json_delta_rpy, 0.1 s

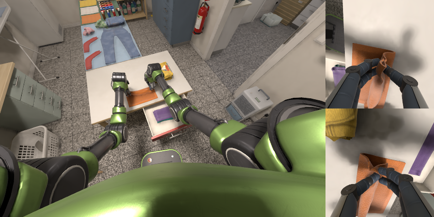R 688 2 877, -14 1 -99, -83 -55 11, 0, tips 0 -9 144, 12 4 146, -12 4 145. L 653 196 876, -12 -6 -99, 95 30 -13, 0, tips 0 9 145, 12 -7 147, -12 -7 147. Base. Head -9 63. Camera 98 -9 1634, 45 -7 -89, -15 -99 0

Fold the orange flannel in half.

{"right": {"position": {"x": -2.4, "y": -0.4, "z": -1.3}, "rotation": {"roll": 0.1, "pitch": 0.6, "yaw": 0.1}}, "left": {"position": {"x": -2.4, "y": -0.6, "z": -1.1}, "rotation": {"roll": 0.1, "pitch": 0.6, "yaw": 0.1}}}
